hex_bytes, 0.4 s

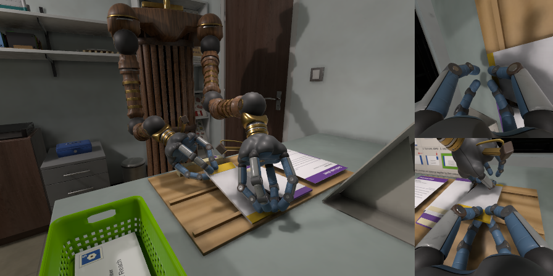R 2 265 582, 73 40 -55, -63 70 -32, 14, tips 0 -17 179, 17 0 180, -1 17 180, -17 1 180. L 146 285 422, 5 77 -63, -83 38 40, 33, tips 0 26 179, 26 0 179, 0 -26 179, -26 0 179. Base. Camera 330, -1 26 96, 100 2 0

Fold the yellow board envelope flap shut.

800800800800800800FFF8009566F25F28056638066186579EA7FA656800800800800800800D2F800800800800800800800800800800800800800800800
